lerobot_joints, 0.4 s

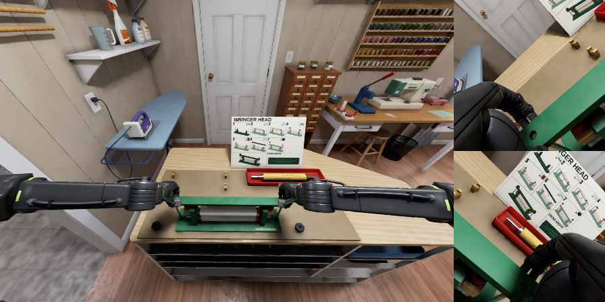R joints 96 62 -120 131 35 -63 88, 450 -209 166, 0 0 -100, 100 0 0, 27, tips 13 18 105, 20 57 105, 5 57 105, -8 34 48, -18 34 44. L joints 99 59 -124 131 35 -62 91, 450 201 165, 0 0 -100, -100 0 0, 27, tips 13 -19 105, 20 -58 105, 6 -58 105, -8 -34 48, -18 -34 43. Torso joints 809. Base. Camera 139 1 669, 76 1 -65, 1 -100 0
{"right_j1.pos": 95.5, "right_j2.pos": 61.9, "right_j3.pos": -119.6, "right_j4.pos": 131.4, "right_j5.pos": 35.2, "right_j6.pos": -63.2, "right_j7.pos": 88.0, "right_grip.pos": 33, "right_thumb_x.pos": 13.0, "right_thumb_y.pos": 17.9, "right_thumb_z.pos": 104.6, "right_index_x.pos": 20.4, "right_index_y.pos": 57.1, "right_index_z.pos": 105.5, "right_middle_x.pos": 5.5, "right_middle_y.pos": 57.2, "right_middle_z.pos": 105.5, "right_ring_x.pos": -8.2, "right_ring_y.pos": 34.0, "right_ring_z.pos": 47.9, "right_little_x.pos": -18.0, "right_little_y.pos": 34.2, "right_little_z.pos": 43.5, "left_j1.pos": 99.3, "left_j2.pos": 59.1, "left_j3.pos": -124.1, "left_j4.pos": 131.3, "left_j5.pos": 35.1, "left_j6.pos": -62.2, "left_j7.pos": 91.4, "left_grip.pos": 33, "left_thumb_x.pos": 12.7, "left_thumb_y.pos": -19.0, "left_thumb_z.pos": 104.5, "left_index_x.pos": 20.0, "left_index_y.pos": -58.3, "left_index_z.pos": 105.1, "left_middle_x.pos": 5.6, "left_middle_y.pos": -58.2, "left_middle_z.pos": 105.2, "left_ring_x.pos": -8.2, "left_ring_y.pos": -34.2, "left_ring_z.pos": 47.8, "left_little_x.pos": -17.9, "left_little_y.pos": -33.7, "left_little_z.pos": 43.2, "t1.pos": 809.0, "forward.pos": 0.0, "left.pos": 0.0, "turn_left.pos": 0.0}

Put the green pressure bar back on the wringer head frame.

{"right_j1.pos": 93.5, "right_j2.pos": 61.2, "right_j3.pos": -119.9, "right_j4.pos": 130.4, "right_j5.pos": 32.9, "right_j6.pos": -62.5, "right_j7.pos": 89.1, "right_grip.pos": 15, "right_thumb_x.pos": 14.9, "right_thumb_y.pos": 39.3, "right_thumb_z.pos": 98.5, "right_index_x.pos": 18.2, "right_index_y.pos": 46.6, "right_index_z.pos": 102.6, "right_middle_x.pos": 4.5, "right_middle_y.pos": 45.9, "right_middle_z.pos": 101.4, "right_ring_x.pos": -8.2, "right_ring_y.pos": 34.2, "right_ring_z.pos": 47.6, "right_little_x.pos": -17.7, "right_little_y.pos": 34.2, "right_little_z.pos": 43.5, "left_j1.pos": 97.2, "left_j2.pos": 58.4, "left_j3.pos": -124.3, "left_j4.pos": 130.2, "left_j5.pos": 32.9, "left_j6.pos": -61.7, "left_j7.pos": 92.6, "left_grip.pos": 15, "left_thumb_x.pos": 14.8, "left_thumb_y.pos": -39.9, "left_thumb_z.pos": 98.5, "left_index_x.pos": 18.8, "left_index_y.pos": -48.0, "left_index_z.pos": 102.3, "left_middle_x.pos": 5.0, "left_middle_y.pos": -47.7, "left_middle_z.pos": 101.2, "left_ring_x.pos": -8.2, "left_ring_y.pos": -34.4, "left_ring_z.pos": 47.5, "left_little_x.pos": -17.7, "left_little_y.pos": -33.8, "left_little_z.pos": 43.2, "t1.pos": 809.2, "forward.pos": 0.2, "left.pos": -0.1, "turn_left.pos": 0.0}
